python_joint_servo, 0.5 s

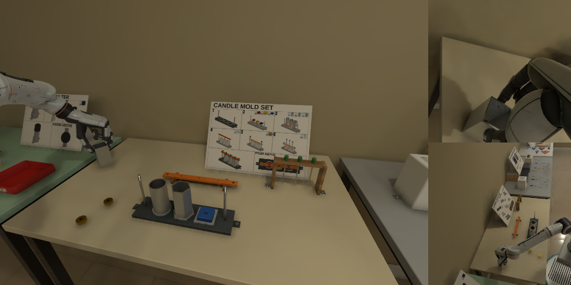R joints -55 37 68 -62 81 63, 569 511 96, 0 0 -100, 95 -32 0, 27, tips 21 31 176, 23 98 178, 9 61 92, -14 58 82, -30 58 74. Torso joints 371. Base. Camera 157 -332 495, 77 46 -44, 51 -86 -2
arm.servo_j([-0.957, 0.642, 1.178, -1.077, 1.419, 1.094])
arm.gripper.move(0.027)
arm.move_thumb(0.021, 0.031, 0.176)
arm.move_index(0.023, 0.098, 0.178)
arm.move_middle(0.009, 0.061, 0.092)
arm.move_ring(-0.014, 0.058, 0.082)
arm.move_little(-0.030, 0.058, 0.074)
torso.move(0.371)
base.move(0.000, 0.000, 0.000)

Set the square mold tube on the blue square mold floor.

arm.servo_j([-0.944, 0.603, 1.187, -1.071, 1.429, 1.044])
arm.gripper.move(0.014)
arm.move_thumb(0.024, 0.060, 0.168)
arm.move_index(0.025, 0.068, 0.169)
arm.move_middle(0.009, 0.064, 0.088)
arm.move_ring(-0.014, 0.061, 0.079)
arm.move_little(-0.030, 0.059, 0.072)
